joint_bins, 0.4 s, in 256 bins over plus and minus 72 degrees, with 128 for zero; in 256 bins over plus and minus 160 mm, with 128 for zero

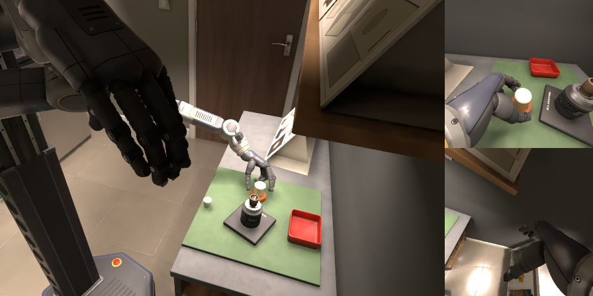R joints -41 104 38 70 -65 -110 -21, 547 -104 1421, 0 0 -100, 100 0 0, 96, tips 15 -12 123, 21 106 124, 4 106 125, -13 107 122, -28 104 102. L joints 94 42 -86 61 98 -36 -14, 490 463 880, 36 -56 -74, -84 -55 0, 67, tips 16 -10 126, 22 -94 127, 5 -90 127, -11 -40 93, -23 -46 94. Torso joints 711. Base. Camera 746 -267 1592, -40 70 -59, 84 53 6

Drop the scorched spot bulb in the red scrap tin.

128 128 128 128 128 128 128 255 128 128 128 128 128 128 128 128 128 128 128 128 128 128 128 128 128 128 128 128 128 128 255 127 134 127 128 125 127 129 122 127 128 127 122 128 129 115 128 128 128 128
